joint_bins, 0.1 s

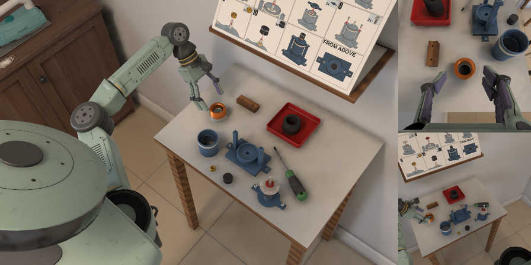R joints -71 90 78 76 63 97 80, 733 209 78, 0 -50 -87, -100 0 0, 76. Torso joints 596. Base. Camera 140 -396 1064, 38 45 -81, 66 -74 -10

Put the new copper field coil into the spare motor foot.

128 125 130 132 130 124 126 162 128 128 128 128
